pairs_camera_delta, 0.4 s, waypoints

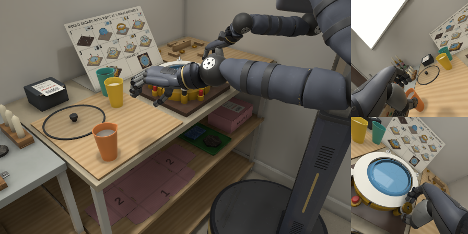R 155 -209 1175, 0 83 56, -75 -37 55, 34, tips 16 20 125, 24 69 126, 6 70 125, -10 42 57, -22 41 52. L -77 -57 789, -46 61 64, 81 59 2, 44, tips 15 -18 124, 21 -76 125, 4 -77 125, -12 -77 121, -27 -78 109. Base. Camera 1396, -1 -83 -56

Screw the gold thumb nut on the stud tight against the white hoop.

R: position x=+1 y=+0 z=+0 grip=+27 thumb thumb_x=+0 thumb_y=-11 thumb_z=+0 index index_x=+0 index_y=+15 index_z=+0 middle middle_x=+1 middle_y=+14 middle_z=+0 ring ring_x=+0 ring_y=-2 ring_z=+6 little little_x=+1 little_y=-2 little_z=+5 | L: position x=+0 y=-1 z=+0 grip=+1 thumb thumb_x=+0 thumb_y=+0 thumb_z=+0 index index_x=+0 index_y=+0 index_z=+0 middle middle_x=+0 middle_y=+0 middle_z=+0 ring ring_x=+0 ring_y=+0 ring_z=+0 little little_x=+0 little_y=+0 little_z=+0 | base forward=+0 left=+0 turn_left=+0.0
